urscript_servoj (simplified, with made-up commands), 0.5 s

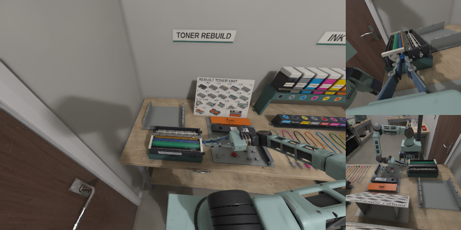R joints 84 78 56 105 0 68 57, 379 -37 972, -1 96 -28, 100 1 0, 11. Torso joints 421. Base. Camera 1 141 1561, 71 6 -70, 8 -100 0
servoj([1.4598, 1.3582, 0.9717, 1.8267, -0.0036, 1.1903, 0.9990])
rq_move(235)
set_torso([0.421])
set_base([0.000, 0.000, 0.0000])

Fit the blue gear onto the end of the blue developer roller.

servoj([1.4656, 1.3714, 0.9878, 1.8431, -0.0209, 1.1719, 1.0189])
rq_move(240)
set_base([0.000, 0.000, 0.0001])
